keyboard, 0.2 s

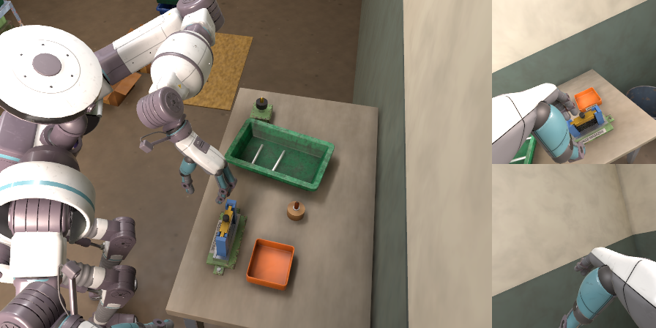R -119 794 222, 83 53 17, 40 -35 -85, 119, tips 21 -14 152, 30 130 154, 6 130 155. L -103 933 667, -6 99 -16, -97 -3 23, 60, tips 21 -18 153, 34 -98 155, 9 -98 155. Base. Camera 1122, 0 78 63, 100 0 0

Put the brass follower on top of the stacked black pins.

L> a15 r10 w12
